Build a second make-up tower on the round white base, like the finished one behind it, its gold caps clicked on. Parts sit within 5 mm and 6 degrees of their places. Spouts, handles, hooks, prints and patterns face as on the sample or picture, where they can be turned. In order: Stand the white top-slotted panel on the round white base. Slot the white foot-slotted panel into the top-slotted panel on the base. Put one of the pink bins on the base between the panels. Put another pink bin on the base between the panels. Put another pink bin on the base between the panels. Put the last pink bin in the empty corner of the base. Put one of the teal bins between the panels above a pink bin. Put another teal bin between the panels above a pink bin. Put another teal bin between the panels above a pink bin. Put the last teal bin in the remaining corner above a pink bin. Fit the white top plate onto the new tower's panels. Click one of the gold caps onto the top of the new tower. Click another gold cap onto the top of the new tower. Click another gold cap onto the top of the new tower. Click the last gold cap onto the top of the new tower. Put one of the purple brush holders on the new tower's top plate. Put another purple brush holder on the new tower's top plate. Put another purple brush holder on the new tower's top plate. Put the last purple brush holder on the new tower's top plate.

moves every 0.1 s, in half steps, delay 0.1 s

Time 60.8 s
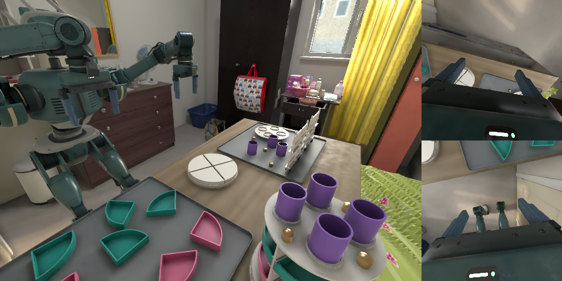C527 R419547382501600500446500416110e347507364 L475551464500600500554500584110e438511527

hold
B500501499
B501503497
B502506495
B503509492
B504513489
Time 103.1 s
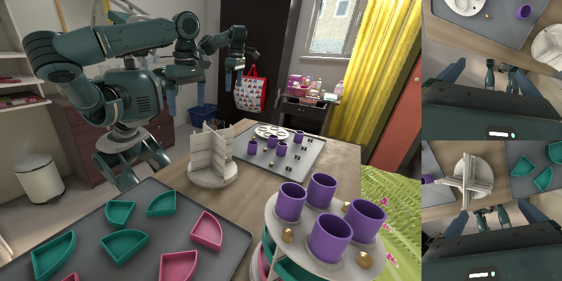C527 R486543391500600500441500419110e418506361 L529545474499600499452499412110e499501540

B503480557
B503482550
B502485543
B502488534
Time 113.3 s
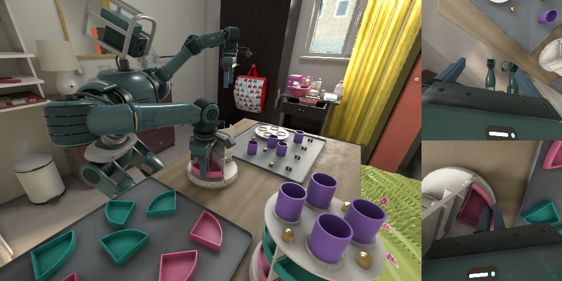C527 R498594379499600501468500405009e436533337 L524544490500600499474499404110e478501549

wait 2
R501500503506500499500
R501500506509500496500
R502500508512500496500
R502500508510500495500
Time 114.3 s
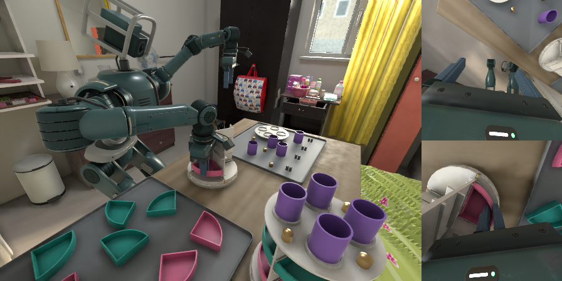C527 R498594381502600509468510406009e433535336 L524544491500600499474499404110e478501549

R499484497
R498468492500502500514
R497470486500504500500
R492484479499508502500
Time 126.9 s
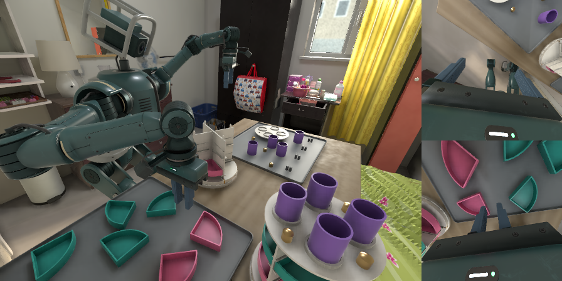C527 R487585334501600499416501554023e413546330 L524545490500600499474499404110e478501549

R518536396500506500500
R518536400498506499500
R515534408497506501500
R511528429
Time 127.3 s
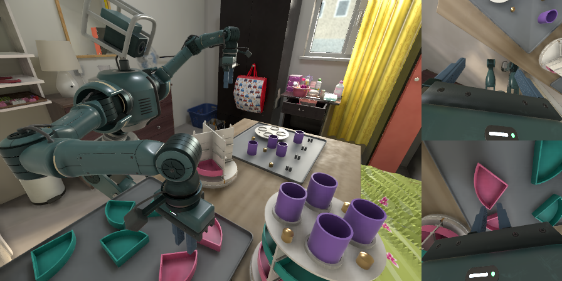C527 R491593312501600500419500558023e417546330 L524544490500600499474499404110e478501549

R508520453500502500500
R507510478498502499500
R504502493
hold
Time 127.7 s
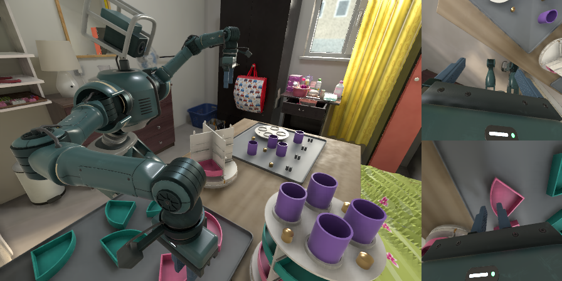C527 R492596303500600500420500560023e422547331 L524544490500600499474499404110e478501549

hold
hold
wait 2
R500516500
R500530500501500498500
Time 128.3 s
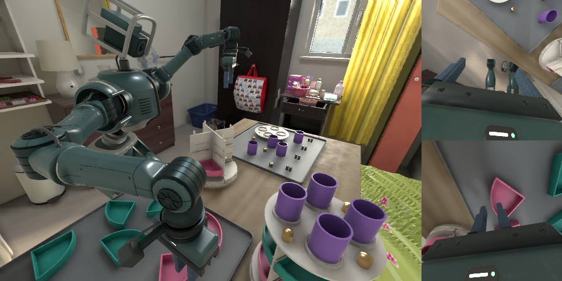C527 R492596303500600499420501560023e422547331 L524545491499600499474499404110e478501549

R499536502
R501530503501500498478
R500520500
hold
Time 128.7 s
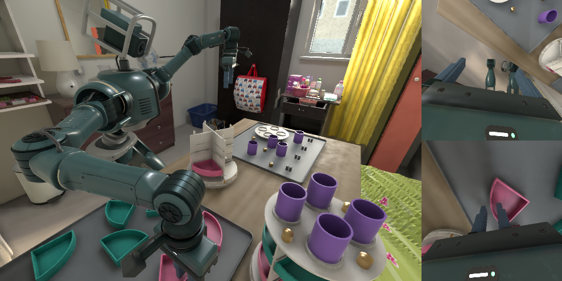C527 R492603304501600500420501559018e421549331 L524545490500600499474499404110e478501549

R500502500
hold
hold
hold
R500484500
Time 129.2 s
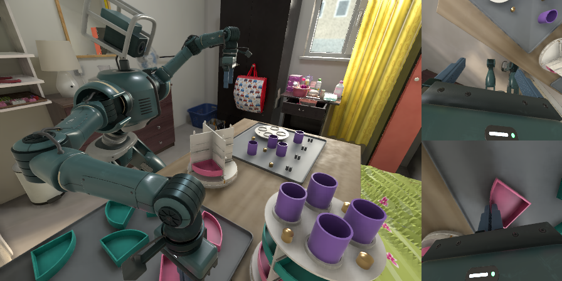C527 R492604304501600500420501560004e421549331 L524545491500600499474499404110e478501549

R502466501
R504462505
R509468513500498500500
R521470530500496500500
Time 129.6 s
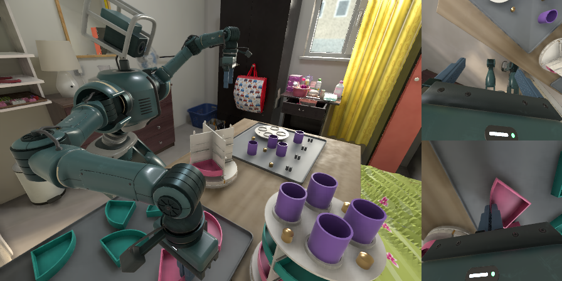C527 R493598304502600500420501560004e421548331 L524544491500600499474499404110e478501549

R533466549500494500500
R546466569500492500500e531484507
R556468580499490502500e539480513
R563474587500490500500
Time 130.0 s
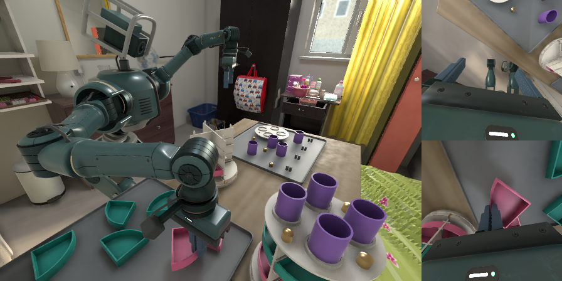C527 R499591314502600500417501556004e425546332 L524544490500600499474499404110e478500549

R567482589502490501500
R566492586502492501500
R568498587500492500500
R568502587500492500500
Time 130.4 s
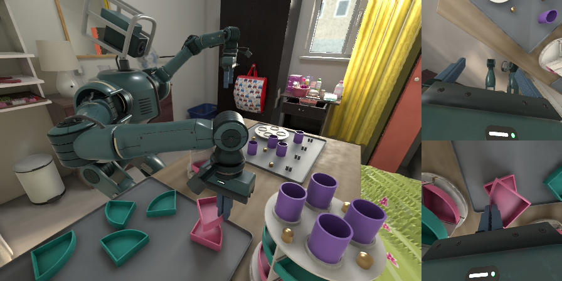C527 R513587333501600500414501550004e438543336 L524544490500600499474499404110e478501549

R568504587500492500500
R567506589500492500500
R565506588500490500500
R563506592500488500500
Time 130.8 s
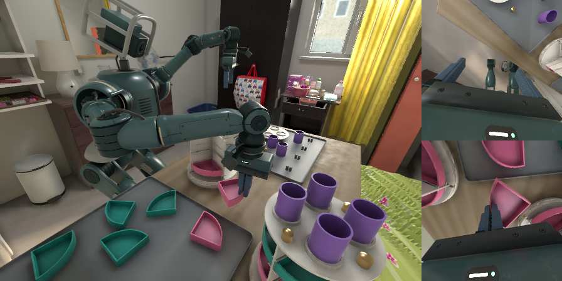C527 R527588352500600500411500545004e453542345 L524545490500600499474499404110e478501549

R559508594500488500500
R535510598500490500500
R510514601500490500500
R479516593501490498500e505500503
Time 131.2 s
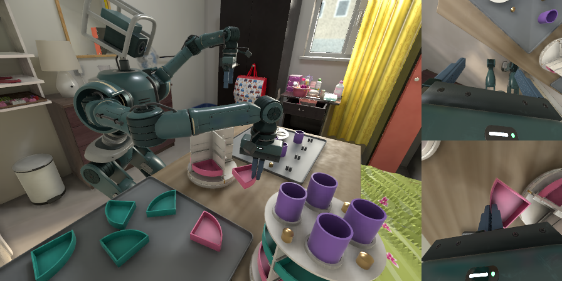C527 R539590372499600500407500537004e466543356 L524545491500600499474499404110e478501549

R456516581500492500500
R453512556500496500500
R464510534
R482506514502498501500
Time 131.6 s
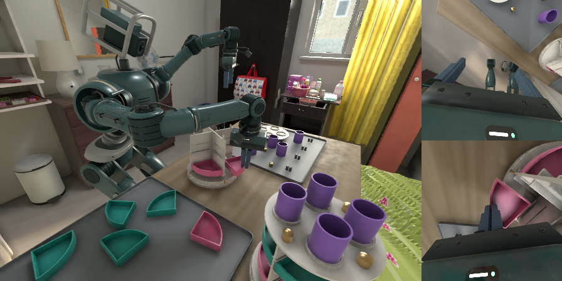C527 R532593389500600499405501532004e465543355 L524545491500600499474499404110e478500549

R492502505
hold
hold
hold
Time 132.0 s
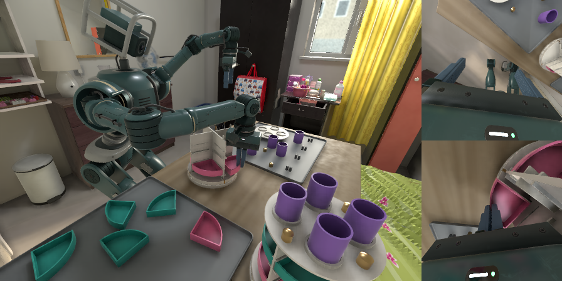C527 R529593391500600500405500531004e464543354 L524545491499600499474499404110e478500549

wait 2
R489500503
R480500506501500498500
R480500506
R484502507
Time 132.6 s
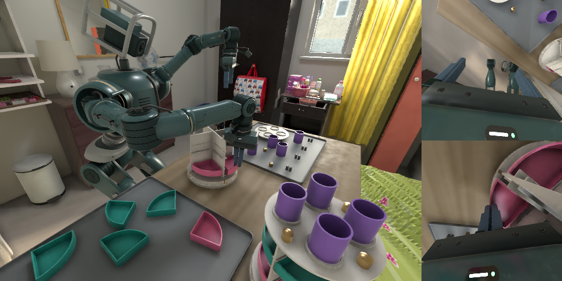C527 R527593392501600500405501531004e463543353 L524544491500600499474499404110e478500549

hold
R497502501
hold
R500500500501500498500
hold
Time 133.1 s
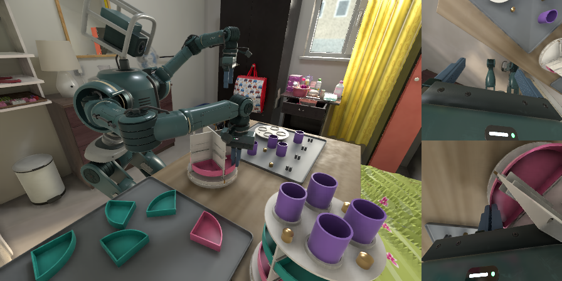C527 R525594393501600500405501531004e461544352 L524545491500600499474499404110e478500549

hold
R500500500500500500510
R500500500500500500506
hold
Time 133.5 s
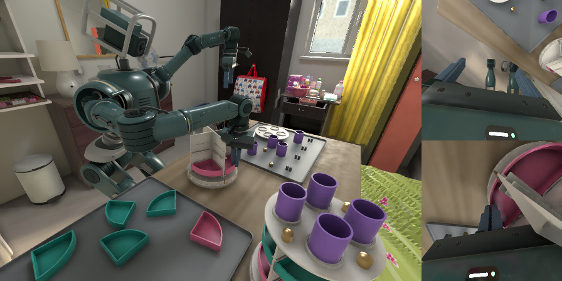C527 R525594393502600501405501531007e461544351 L524545491500600499474499404110e478500549

hold
hold
hold
hold
hold
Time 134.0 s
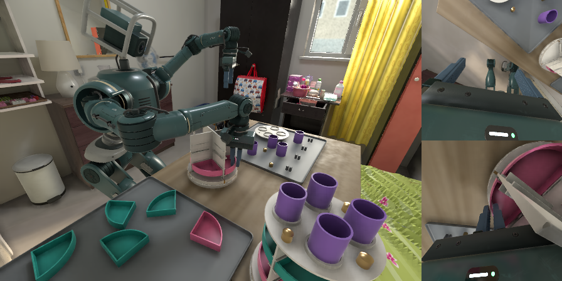C527 R525594393502600501405501531009e461544351 L524545491500600499474499404110e478500549

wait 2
R497500501501500506500
R493500503504500509500
R492500505504500512500
R492498502503500511500
